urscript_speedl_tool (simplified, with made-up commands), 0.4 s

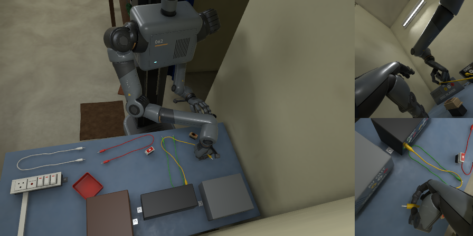R 312 968 413, 68 72 13, -71 69 -11, 0, tips 17 34 107, 25 55 109, 6 45 63, -14 43 56. L 275 950 629, 39 35 -85, -14 94 32, 96, tips 17 13 122, 29 -106 123, 6 -107 125, -18 -107 121. Base. Camera 1049, 13 83 54, 99 -15 0

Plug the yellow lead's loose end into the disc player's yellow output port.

right: speedl(in_tool([0.021, -0.008, 0.050, 0.36, 0.26, 0.54]), a=5)
right: rq_move(255)
right: set_thumb([0.000, 0.000, 0.000])
right: set_index([0.000, 0.000, 0.000])
right: set_middle([0.000, 0.000, 0.000])
right: set_ring([0.000, 0.000, 0.000])
left: speedl(in_tool([0.000, 0.000, 0.000, 0.00, 0.00, 0.00]), a=5)
left: rq_move(0)
left: set_thumb([0.000, 0.000, 0.000])
left: set_index([0.000, 0.000, 0.000])
left: set_middle([0.000, 0.000, 0.000])
left: set_ring([0.000, 0.000, 0.000])
set_base([0.000, 0.000, 0.000])
